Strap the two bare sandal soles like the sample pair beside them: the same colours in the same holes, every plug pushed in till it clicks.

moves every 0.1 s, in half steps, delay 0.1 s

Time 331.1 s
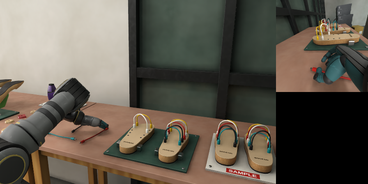C515 R458606497544562566583500445010t514523591i514556592m505536562e447546417

R512532516500498500500t501505500i501495500
R507524510i501495500
R505516504i500494500
Ri500495500
Rt500501500i501494500
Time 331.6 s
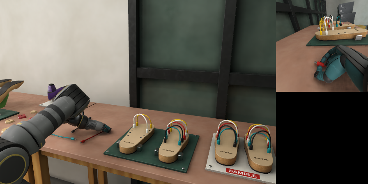C515 R460611500543561566584500445003t515527591i515550592m505536561e446549419

Rt500498499i501498499
Rt501507496i502491495m500501500
Rt502516491i503484489m500500498
Rt503521487i504481485m500500497
R500502500t503520488
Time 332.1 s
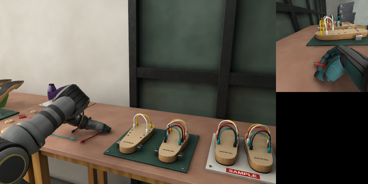C515 R460611500543562566584499445001t515528590i516546591m505536560e446549419

R500486500i504481486m500500497e506498495
R498468501t502520488
R500452500t502519489i504482487m500500497
R500448500t501515492i503485490
R502464499t501511494i502489493m500500498
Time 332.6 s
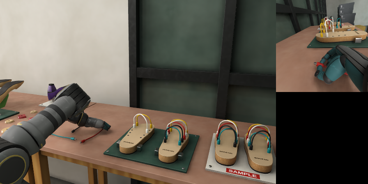C515 R460607500543562566584500446000t515528590i516546592m505536556e447548418

Rt501510495i502490494m500500498
hold
Rm500501498
hold
R502496499t502512494i503488493
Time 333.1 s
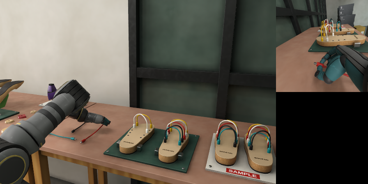C515 R460602500543562566584500446001t514528591i516546592m505537553e447545417

R499478496495494496500t502514493i503487492
R498454491490486490500
R495422486481476481500i503487491
R496398481475468473500
R502394479469462468500
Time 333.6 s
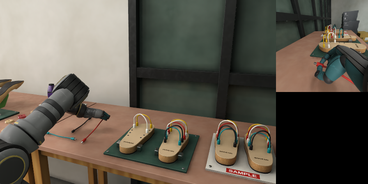C515 R459591498541564566589487457001t515528591i516545592m505537553e447537412

R510406480467458465500
R520426483466456463500e508438440
R528440484467456465500
R531452485467456465500
R531458485467456465500
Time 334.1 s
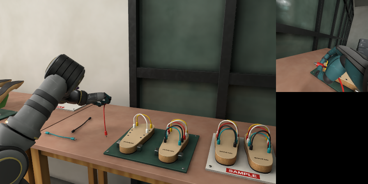C515 R463575495538569562590456494001t515528591i516545592m505537553e448522399

R531462485467456465500
R533462483467456465500
R531462485467456465500
R531462485467456465500
R532462486467456465500
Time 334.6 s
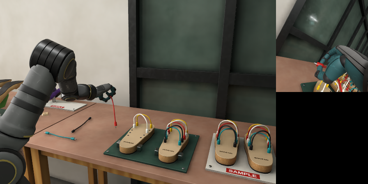C515 R470566491538573557569437536001t515528591i516545592m505537553e444512385

R532464486466456463500
R531468485466456463500
R529476486467456465500
R531492485467456465500
R531510485467456465500e517500475
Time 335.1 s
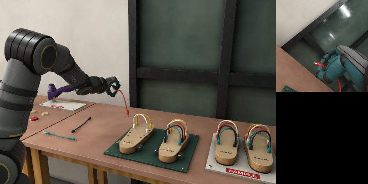C515 R476560488540576551537435567001t515528591i516545592m505537553e439507376

R534530482467456465500e539510476
R539542482468458467500e556520478
R542556479470468470500e558524484
R543564478474478472500
R537570480472490466500
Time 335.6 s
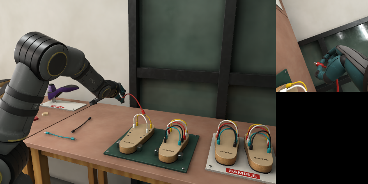C515 R485570484547576544496451587001t515528591i516545592m505537553e449511372

R530570483469496458500
R521568487465498449500t502515491i503486490
R519566486464500447500t502518490i504483488
R518564487466500451500t503520487i505481485
R516562488471502457500t503523485i505479483
